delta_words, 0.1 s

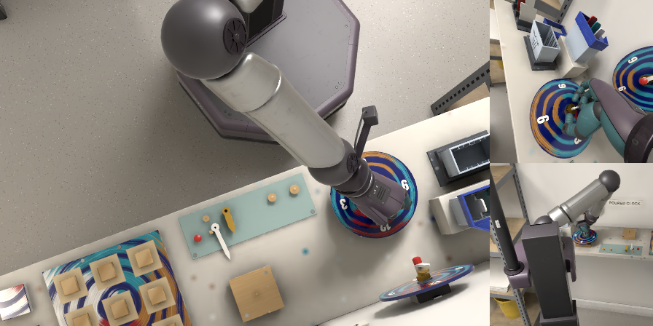R 247 1268 102, -1 100 0, 90 1 -44, 15, tips 17 26 107, 17 68 107, 6 44 74, -9 40 66, -21 39 60. Base. Camera 1320, 1 99 13, 100 -1 0

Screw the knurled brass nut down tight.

R left 1 down 2 near 2 ccw 23 tipright 1 open 1t500499500m500500500l500500499 B500500500
